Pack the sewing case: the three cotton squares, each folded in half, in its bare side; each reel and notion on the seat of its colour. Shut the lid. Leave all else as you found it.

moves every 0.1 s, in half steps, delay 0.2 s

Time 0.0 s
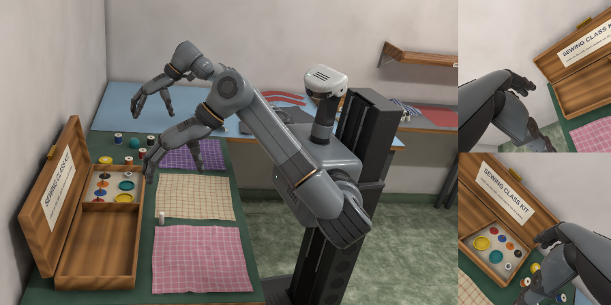C529 R454641554500600500404500471096t517487622i529606624m506607625r482607621e515633634 L484621441501600500596499528096t517513622i529394623m506393625r482393621e574626415

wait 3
Re503494502 Le504494498
Re504488505 Le506490495
hold
Re505486506 Le509488494
R500502500e508480509 Le512484494
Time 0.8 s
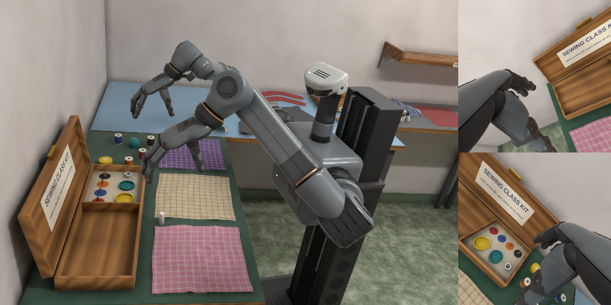C529 R454641554500600500404500471096t517487622i529606624m506607625r482607621e516631635 L484621441500600500596500528096t517513622i529394623m506393625r482393621e575624414

Re508476509 L500502500e513480492
Re508476509 Le513480492
Re508474509 Le515478494
Re508472509 Le515476494
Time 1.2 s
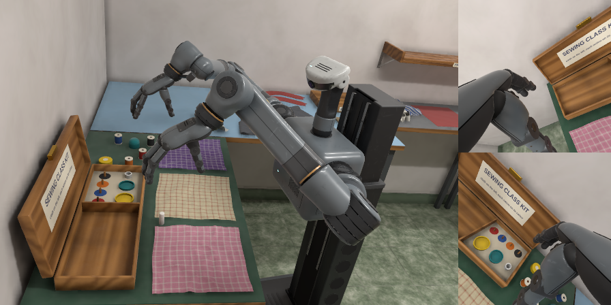C529 R454641554500600500404500471096t517487622i529606624m506607625r482607621e517626637 L484621441501600500596499528096t517513622i529394623m506393625r482393621e577620413

Re508470509 Le515474494
Re507470508 Le515472494
Re507470508 Le515472494
Re507468508 Le515472494
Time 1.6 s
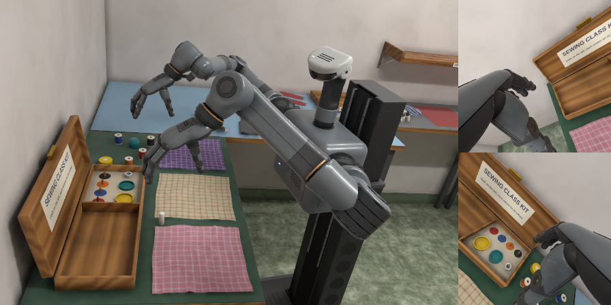C529 R454641554501600500404500471096t517487622i529606623m506607625r482607621e519620638 L484621441501600500596499528096t517513622i529394623m506393625r482393621e580615411

Re507468508 Le515470494
Re505466506 Le514470495
Re505468506 Le514470495
Re504468505 Le514468495
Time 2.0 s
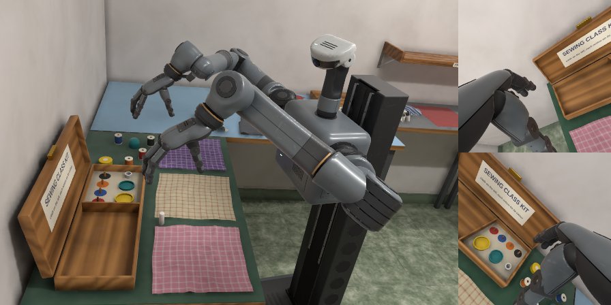C529 R454641554500600500404500471096t517487622i529606623m506607625r482607621e520613640 L484621441501600500596499528096t517513622i529394623m506393625r482393621e583608410

Re504466505 Le514466495
Re504464505 Le512466497
Re502466504 Le512466497
Re502468504 Le511466496
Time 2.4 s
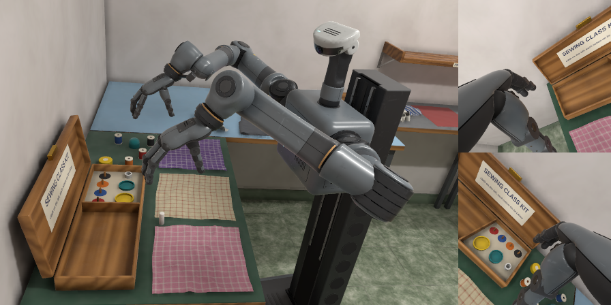C529 R454641554501600500404501471096t517487622i529606623m506607625r482607621e521606641 L484621441500600500596500529096t517513622i529394623m506393625r482393621e586601409

Re500466503 Le510464497
Re500466503 Le510466497
Re499468502 Le510466497
R500500500e499470502 Le507466498
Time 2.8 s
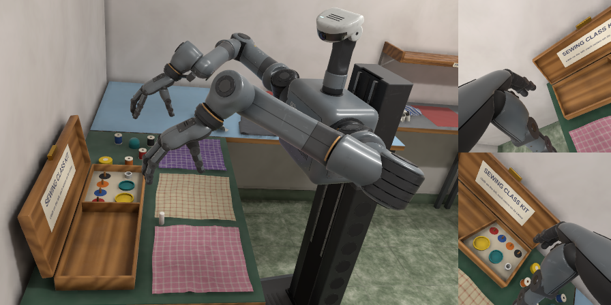C529 R454641554501600500404501471096t517487622i529606623m506607625r482607621e522598642 L484621441501600500596499529096t517513622i529394623m506393625r482393621e588593409

Re499470502 Le507466498
Re497474500 Le504472498
Re497480500 L502500501e504478498
Re497484500 Le503482500
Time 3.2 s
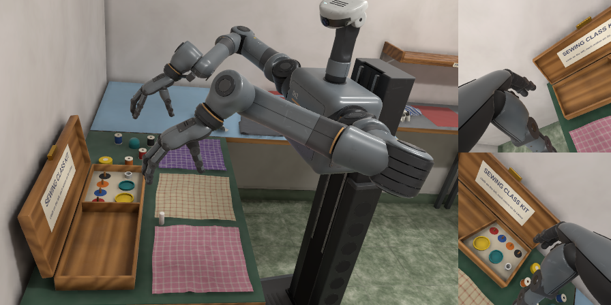C529 R454641554501600500404501471096t517487622i529606623m506607625r482607621e521592642 L484621441501600500596499529096t517513622i529394623m506393625r482393621e589586408

Re498486499 L500498500e503484500
R500498500e498488499 Le503486500
Re498490499 Le501490498
hold
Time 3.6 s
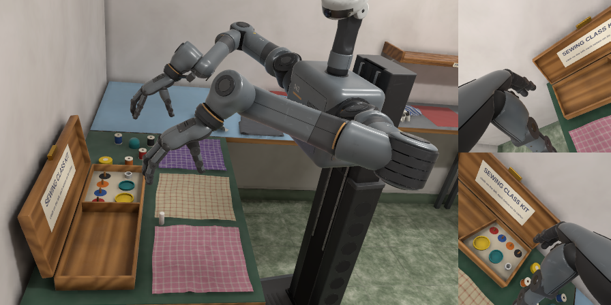C529 R454641554501600500404501471096t517487622i529606623m506607625r482607621e521589642 L484621441500600500596500529096t517513622i529394623m506393625r482393621e590583408

R500498500
hold
hold
hold
hold
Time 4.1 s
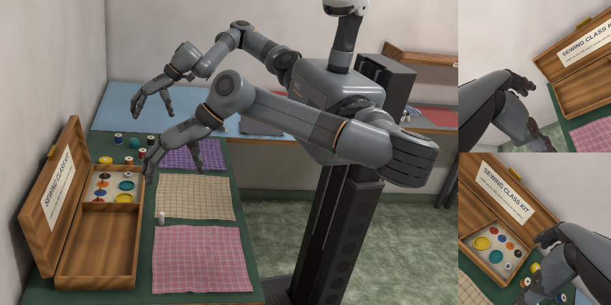C529 R454641554501600500404501471096t517487622i529606623m506607625r482607621e521588642 L484621441501600500596499529096t517513622i529394623m506393625r482393621e590582408

Lm500513500r500505501
Lm500539491r502527499
Li500501500m500556469r505559479
Lm500547455r504559453
Lm500524461r502536449
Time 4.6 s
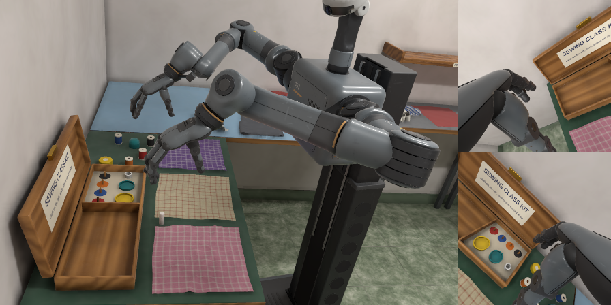C529 R454641554501600500404501471096t517487622i529606623m506607625r482607621e521588642 L484621441501600500596499529083t517513622i529394624m506432615r485424619e590582408

hold
hold
Lm500500498r500500496
Lm500500499
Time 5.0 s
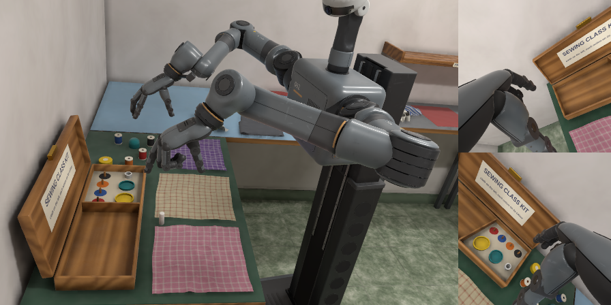C529 R454641554501600500404500471096t517487622i529606623m506607625r482607621e521588642 L484621441500600500596499529071t517513622i529395624m506456576r487460568e590582408

Rm500487500r500495501
Rm500461491r502473499
Ri500499500m500444469r505441478
Rm500453455r504441453
Rm500476461r502465448
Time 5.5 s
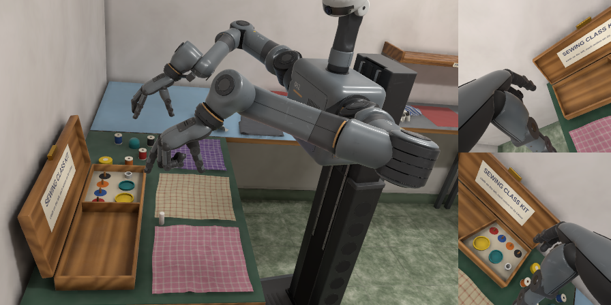C529 R454641554501600500404501471089t517487622i529606624m506580621r484589622e521588642 L484621441501600500596499529071t517513622i529395624m506456575r487460567e590582408

hold
Rm500499492r500499491
Rr500500497
R501500498t500504501i499491501m500500499 L503500500t500496501i499509501
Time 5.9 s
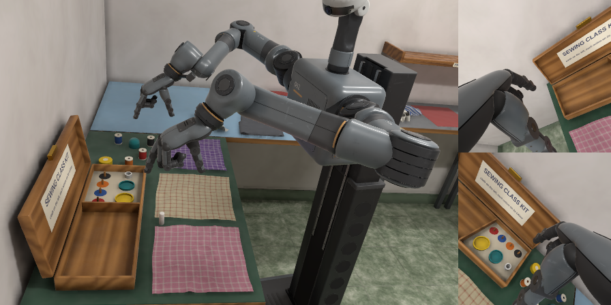C529 R454641554501600500404500471071t517487622i529605624m506544576r487540568e521588642 L484621441501600500596499529071t517513622i529395624m506456575r487460567e590582408

R506502492t500510502i499485502 L503504500t500490502i499515502
R515506484t500511501i499485501 L503510500500502500500t500489501i499515501
R523510472497502500500t500512500i499487500 L506516499t500488500i499513500
R530514463t500512500i499489500 L508522499502502501500t500488500i499511500
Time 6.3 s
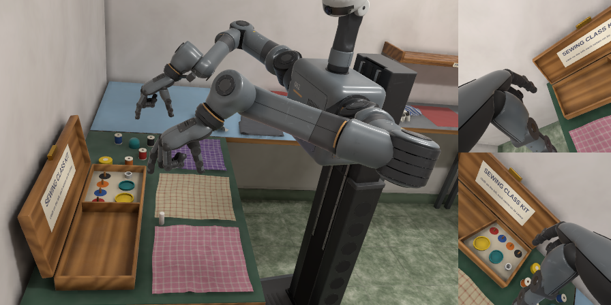C529 R455641553501600499404500471059t517494623i528594625m506544575r487540567e520589642 L484621441501600500596499528059t517506623i528406625m506456575r487460567e590582408

R539518452498504499500t500513500i499489500 L513530500504502501500t500487500i499511500
R545520444497504498500t500513500i500495500 L516536499504502501500t500487500i500505500
R548522439496504499500t500501500i500499500 L514540498503504500500t500499500i500501500
R550526437496504499500t500507500i499491499m500500499r500500499 L516544499503504500500t500493500i499508499m500500499r500500499
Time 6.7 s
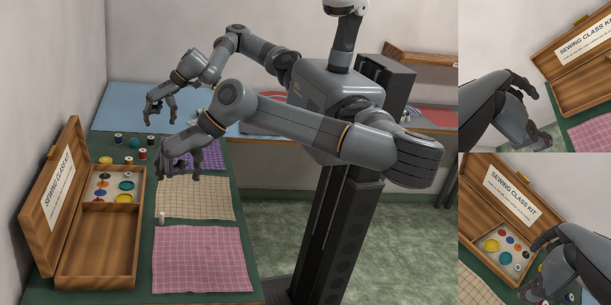C529 R462645544501600498404500473036t517509624i526579625m506544575r487540567e515594638 L486627441500600502596499527036t517491624i526421625m506456575r487460567e594583408

R552526434496504499500t500498500i500499500m500499500r500499500e460538457 L518548499504504501500t500502500i500501500m500500499r500499500
R552528434496504499500t500503500i500499500r500499500e460540453 L521552498503504502500t500497500i500501500m500501500
R549528434496504499500t500504500i500497500r500500501e461538446 L521556498503504502500t500495500i500504500m500500501
R547528438494504498500t501519497i499482496m500500498r500501498e466542445 L521558498506504502500t501481497i499518496m500500498r500500498
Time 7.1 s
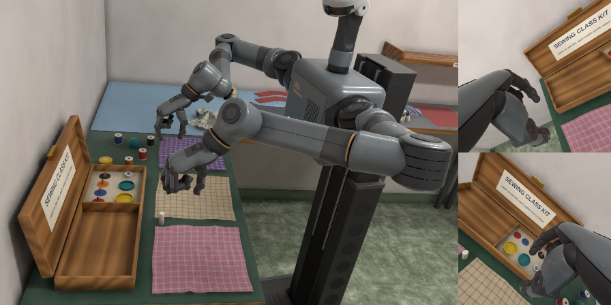C529 R473650530501600494403500476030t517513624i526575625m506544574r487540566e506603629 L490637441500600504597499524030t517487624i526425625m506456574r487460566e599583408

R539526444496504499500t500502500i500501500m500501500r500501500e473542450 L521558498506504502500t500498500i500499500m500499500r500501500
R534528451496504499500e478540449 L521558498504504501500
R530530453e480532453 L523560500504504501500m500500501
R529534454496502499500m500500501 L523560500504506501500
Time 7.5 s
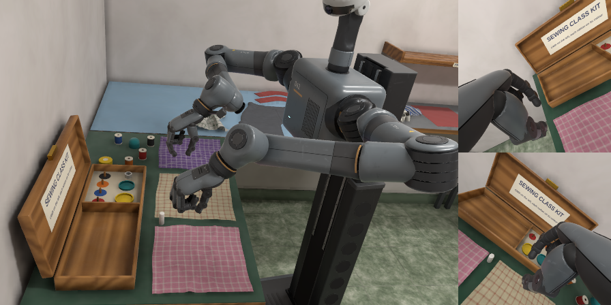C529 R483656517502600491402500479018t517522623i526569624m506544574r487541566e500612617 L494649440499600508598500521018t517478623i526431624m506456574r487460566e603584408

R529536454496504499500 L523558500504506501500
R529540454496504499500 L521556498504504501500
R528542453497504500500 L520554497504504501500
R526542455497504500500 L518552499504504501500
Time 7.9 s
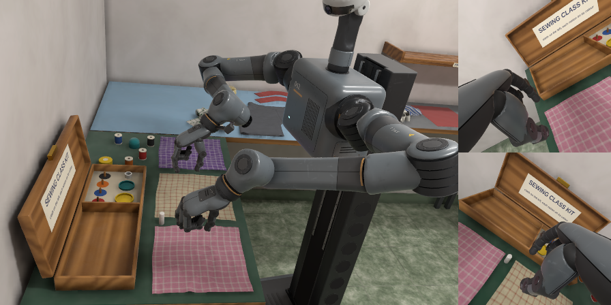C529 R489663507502599488402500482027t517516624i526576625m506544575r487541567e497620606 L499662440498599511598500517027t517484624i526424625m506456575r487460567e605586408

R527544458496504499500e499528454 L518548499504504501500
R524542461496504499500 L517544500504502501500
R522538464 L516540502504502501500
R520534467497502500500 L513534500
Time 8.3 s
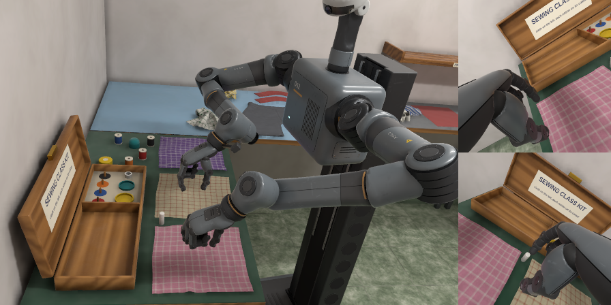C529 R495673497502599486401500485027t517516624i526576625m506544575r487541567e497626596 L503673440498599514599500515027t517484624i526424625m506456575r487460567e606589407

R516530472496502499500 L511528498502502501500
R513524480 L508522499502502501500
R510518487498502499500 L504514501
R506510492 L502508501
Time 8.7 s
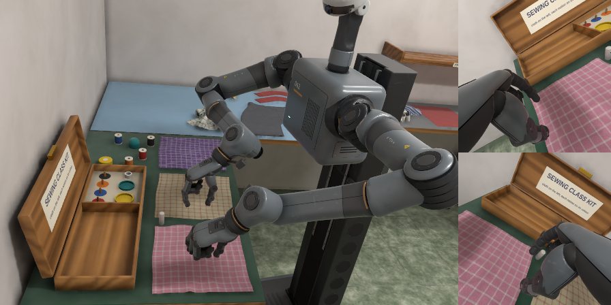C529 R499680490502599484401500486027t517516624i526576625m506544575r487541567e498631589 L506680440498599517599500513027t517484624i526424625m506456575r487460567e606591407

L502502501
hold
hold
R500504500 L500504500
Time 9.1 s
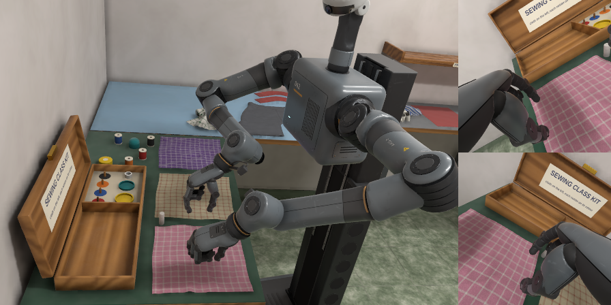C529 R500682489502599483401500487027t517516624i526576625m506544575r487541567e499633588 L506682440497599517599500513027t517484624i526424625m506456575r487460567e606592407

R500512500 L500512500500502500500
R502520501502500501500 L500522500
R502528504e501504498 L501528498498500499500
R502534504502502501500 L501534498
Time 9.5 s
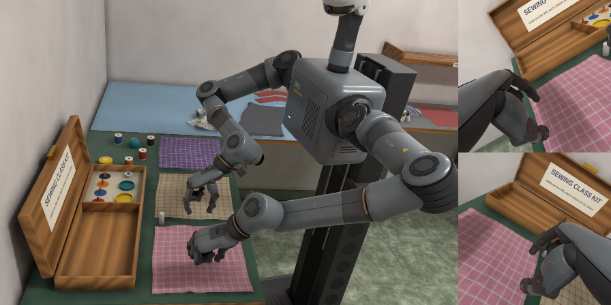C529 R500684489502599484401500487027t517516624i526576625m506544575r487541567e499633588 L506684440498599517599500512027t517484624i526424625m506456575r487460567e606594407

R501538506 L501538498498500499500
R504540505503500500500 L501540498497502500500e490524497
R501540506 L501538498497502500500
R502536504 L500534500
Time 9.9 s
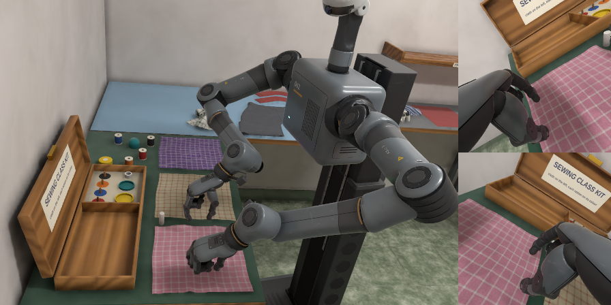C529 R500692490501599485401500488027t517516624i526576625m506544575r487541567e500636588 L506692440498599515599500512027t517484624i526424625m506456575r487460567e604599406

R502530504 L501532498498500499500
R503522502502500501500 L501522498
R502514501 L502514501
R500506500 L500508500
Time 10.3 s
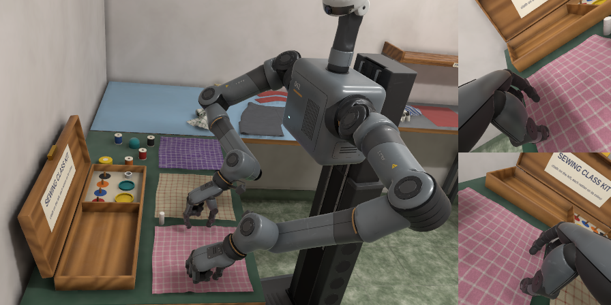C529 R501699491501599486401500488027t517516624i526576625m506544575r487541567e502638588 L506699439499599514599500512027t517484624i526424625m506456575r487460567e602604406

R499502502
hold
hold
hold
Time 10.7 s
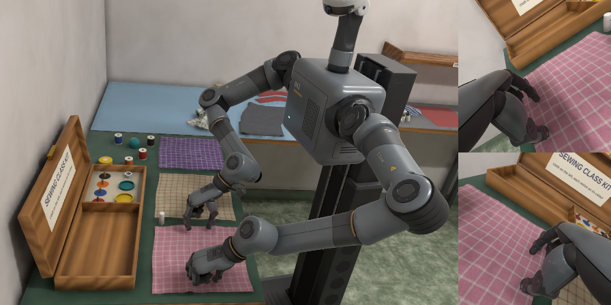C529 R501700491501599486401499488027t517516624i526576625m506544575r487541567e502639588 L506700439499599514599500512027t517484624i526424625m506456575r487460567e602605406

R500500500 L500500500
R500502500 L500502500
R500504500 L500504500
R500504500 L500504500
R500504500 L500504500
L500504500
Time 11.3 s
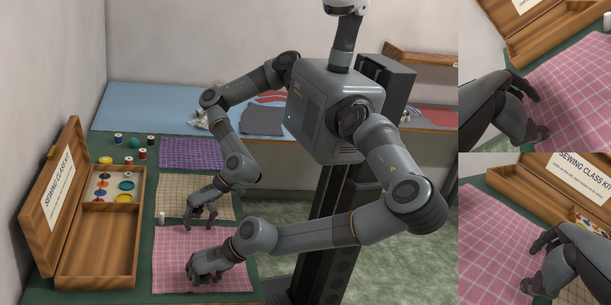C529 R501701491501599486401499488027t517516624i526576625m506544575r487541567e502639588 L506701439499599514599500512027t517484624i526424625m506456575r487460567e602606406

R502504501 L502504501
L502504501
R500504500 L500504500
R500504500 L500504500
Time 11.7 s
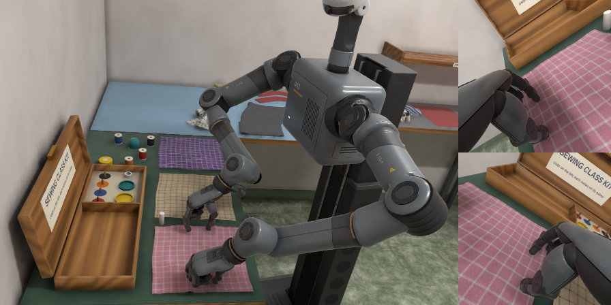C529 R501701491501599486401499488027t517516624i526576625m506544575r487541567e503639588 L507702439499599514599500512027t517484624i526424625m506456575r487460567e602606406

R500504500 L500504500
R500502500 L500504500
hold
hold
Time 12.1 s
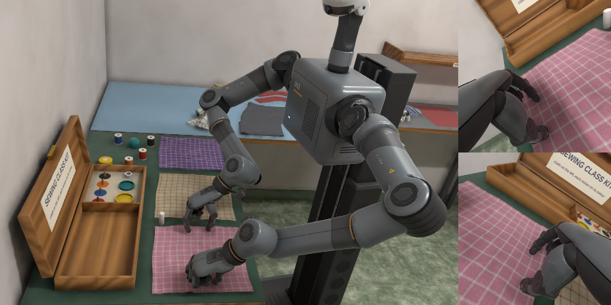C529 R501702491501599486401499488027t517516624i526576625m506544575r487541567e503639588 L507703439499599514599500512027t517484624i526424625m506456575r487460567e602607406

hold
R500502500 L500500500
R500504500 L500504500
R502504501 L500506500
R500504500 L500504500
R500504500 L500506500
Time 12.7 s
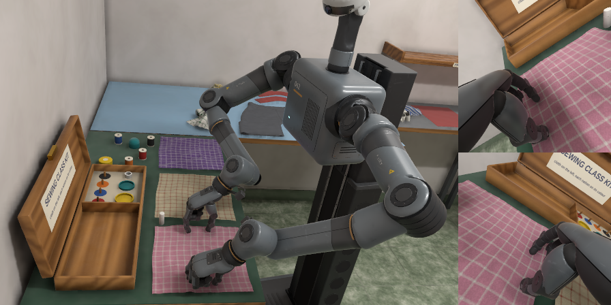C529 R501703491501599486401499488027t517516624i526576625m506544575r487541567e503640588 L506703439499599514599500512027t517484624i526424625m506456575r487460567e602608406

R500504500
R500504500
R498506499
L502504501
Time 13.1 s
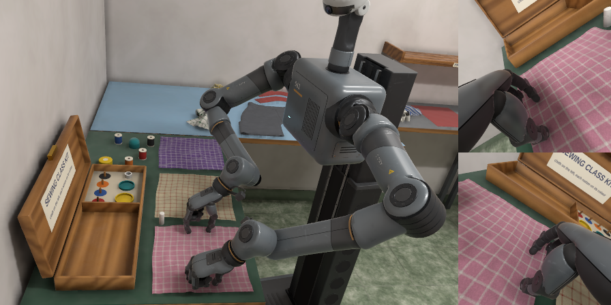C529 R501703491501599486401499488027t517516624i526576625m506544575r487541567e503640588 L506703439499599514599499512028t517484624i526424625m506456575r487460567e602608406

hold
R500504500 L500506500t500501500
R500504500500502500500
hold
Rt500499500 L500504500
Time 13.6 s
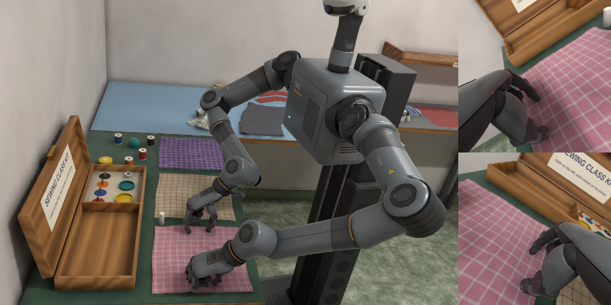C529 R501703491501599486401500488027t517516623i526576625m506544575r487541567e503640588 L506703439499599514599499512028t517484623i526424625m506456575r487460567e602608406

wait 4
R500504500501500498500 L500506500
R500506500t501499501 L500506500500500497500
R497506500501500496500 L500506500501500496500t500500501
L500506500501500496500
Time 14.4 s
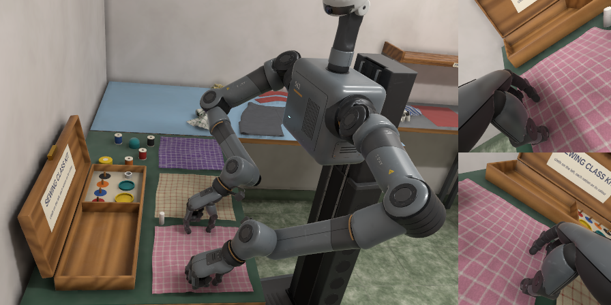C529 R501703491502599486401501488027t517516623i526576625m506544575r487541567e503640587 L506703439499599514599499512028t517484623i526424625m506456575r487460567e601608406

R498504499500500497500
R500506500 L502506501500500497500
Ri500501500 L503508500
hold
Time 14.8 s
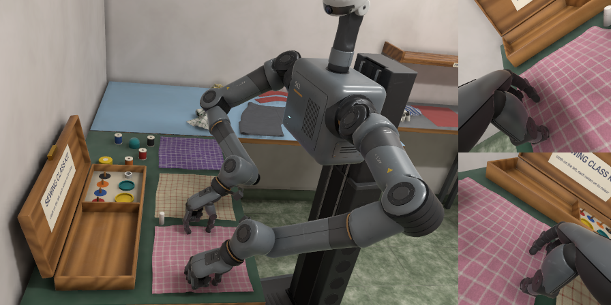C529 R501703491505599486401503488027t517516624i526576625m506544575r487541567e503640588 L506703439501599514599497512028t517484624i526424625m506456575r487460567e600607406

Rt500499499 Lt500500499i500499500
hold
hold
Li500499501
hold
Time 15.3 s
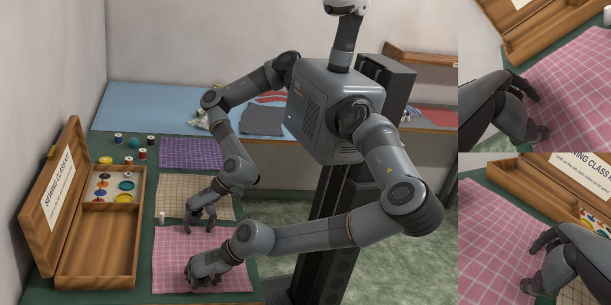C529 R501704491504599486401503488028t517515623i526576625m506544575r487541567e503640588 L506703439501599514599497512028t517484623i526424624m506456575r487460567e600607406

Rt500501501i500501501
hold
Rt500501500 Li500498500
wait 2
R498504499502500501500 L502508501500500500500
Rt500505500i500494500 Lt500495500i500504500
Li500505500
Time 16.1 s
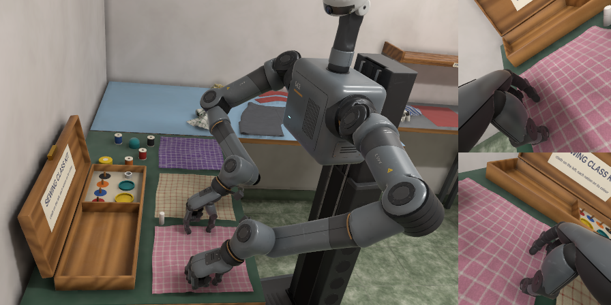C529 R501703491504599486401502488027t517516623i526576625m506544575r487541567e503640588 L506703439501599514599497512028t517484623i526424625m506456575r487460567e601607406

Ri500493499 L500506500
Rt499504500i499492499 Lt500496500i500505500
R503506500 Lt500496500i500505500
Rt500504500 Li500505500
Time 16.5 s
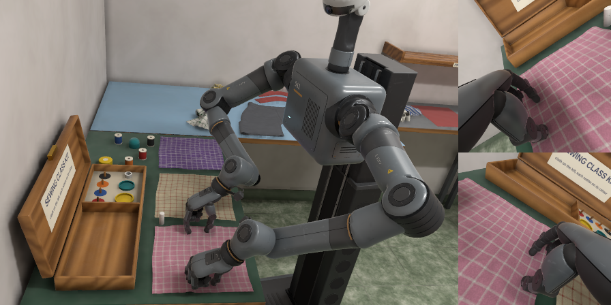C529 R500703491503599486401501488021t517521624i526573625m506544575r487541567e503640588 L506703439500599514599498512023t517480623i526426625m506456575r487460567e601607406

R499504502t500504500i500495500 Lt500496500i499506500
Rt500504500 Li499507499
Rt500505500i500495500 Lt500496500i499507499
Rt500505500i499494500 Lt500496500i499508499
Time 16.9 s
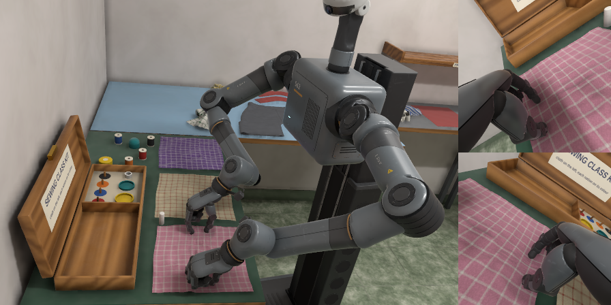C529 R501703491504599486401502488015t517523624i525567625m506544575r487541567e503640588 L506703439500599514599498512018t517476623i526427626m506456575r487460567e601608406

Rt500506500i499494500 L506506499
Rt500505500i499493500 Lt500496500i500505500
R502506501t500505500i500497499 Lt500496500i500505500
Rt500505500 Li500505500
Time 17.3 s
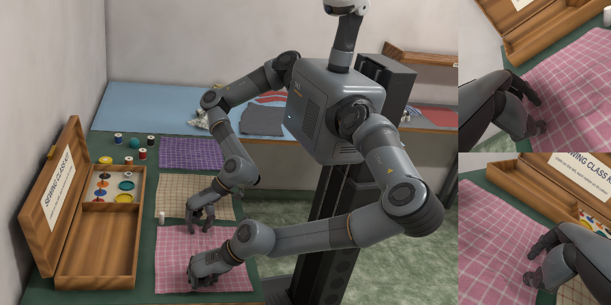C529 R500703491503599486401501488009t517529624i525564626m506544575r487541567e503640588 L506703439501599514599498512012t517473624i525434625m506456575r487460567e601607406

Rt500505500 Lt500495500i500506500
Rt500505500 L503506500t500495500i500507500
Rt500505500 Lt500495500i499508499
R497504500t500506500 Lt500495500i499510499
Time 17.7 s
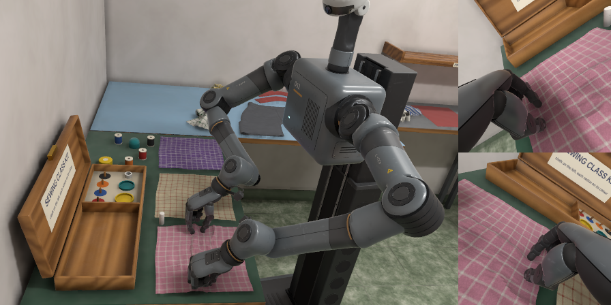C529 R501703491503599486401502488003t517534624i525563625m506544575r487541567e503640588 L506703439500599514599498512006t517469624i525436626m506456575r487460567e601607406

Rt500506500 Lt500495500i499509499
Rt500504499i500499500 Lt500495500i499509499
Rt501513496i499489497m500500498r500500499 Lt500495500i499510498
Rt502523491i498479492m500500497r500500497 Lt500495500i499509498
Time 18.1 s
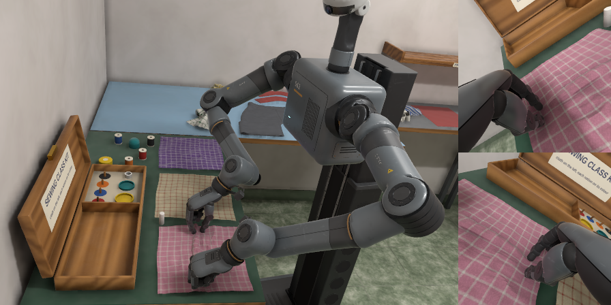C529 R501703491504599486401502488000t517536625i525562625m506544575r487541567e503640588 L506703439500599514599498512000t517463624i524443626m506456575r487460567e601607406

R497504500t503527487i498475488 Lt500494500
Rt503523489m500500497r500500497 Lt500494500
Ri498480490m500500497r500500497 L501506498t500493498i499506498
Rm500500497 Lt502483493i499517493m500500498r500499498
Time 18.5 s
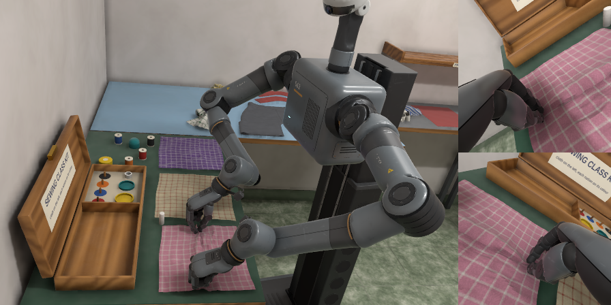C529 R501704491504599486401502488000t515545622i524555623m506544572r487541564e503640588 L506703440501599514599498512000t517460625i524449625m506456575r487460567e601607406

R499504502m500500497r500500497 Lt503474488i498526486m500500497r500500497
Rm500500497r500500497 L500504497t504471487i498528485m500500497
R499506502m500500497 Lm500500497r500500497
Rm500500497r500501497 L500504497t506473488m500500497r500500497
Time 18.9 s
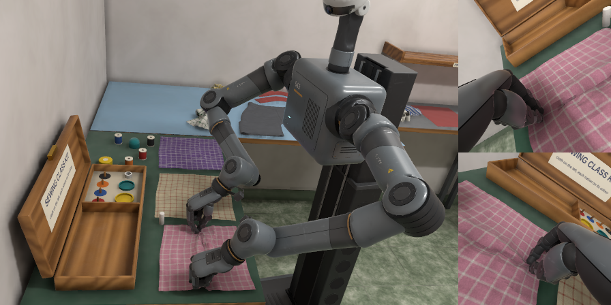C529 R501704491503599486401502488000t514546621i524554623m506544568r487541560e503640588 L507703440501599515599497512000t515457624i524452624m506456572r487460564e601607406

Rm500500497 L499504502m500500497r500500497
R498504503 Lm500500497r500500497
Rm500501498r500501499 Lm500500497r500500497
Lm500500497
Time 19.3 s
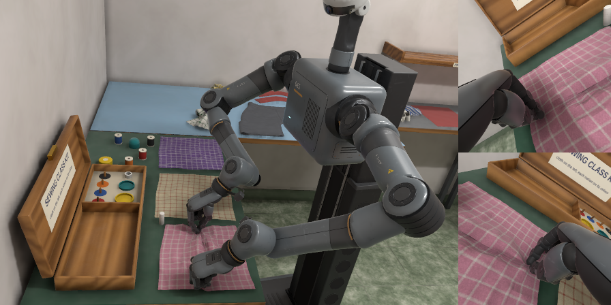C529 R501704490503599486401502488000t514547621i524552622m506544565r487542557e503640588 L507703439501599514599497512000t512452622i523459621m506455570r487460561e601607406

R499506502 Li499518489m500500497r500499498
Lm500500497
Lm500500497r500499499
Lr500499499
R496504502 Lm500500498r500499499
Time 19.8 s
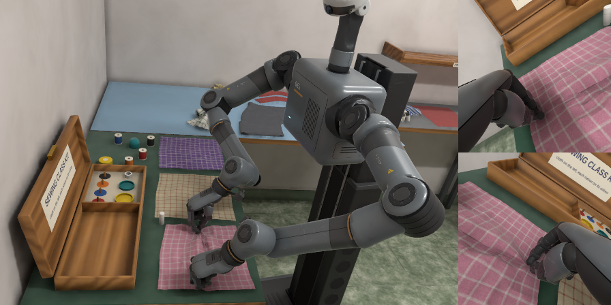C529 R501704490503599486401502488000t513547621i524552622m506545563r486543557e504640588 L507703439501599514599497512000t512451621i523460621m506454567r487459558e601607406

Lm500501498r500499499
hold
R499506502 Lm500501498r500499500
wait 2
R498504503 Lm500501498
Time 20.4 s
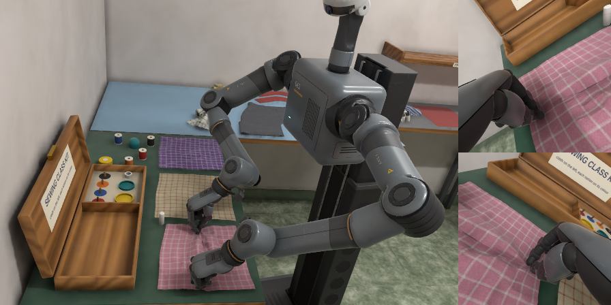C529 R501704491503599486401502488000t513547621i524552622m506545563r486543557e504641588 L507703439501599514599497512000t512451621i523460621m506454565r486457557e601607406

hold
hold
hold
R499506502
hold
hold
hold
hold
R497504500
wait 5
R499500502 L498498499
R499496502 L498494499
R499490502 L499490502
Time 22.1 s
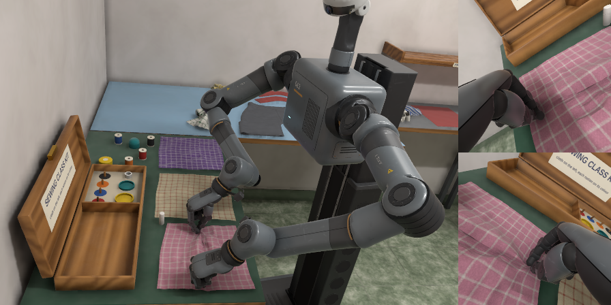C529 R501704491503599487401502488000t512549620i524550622m506545563r486543557e504641588 L507703439501599514599497512000t512451621i523461621m506454565r486457557e601607406

R502488501t506512494i499491495 L500488500
R500488500 L500486500
R500488500 L500488500
L500494500t505507502i501489504m500502500r500501501
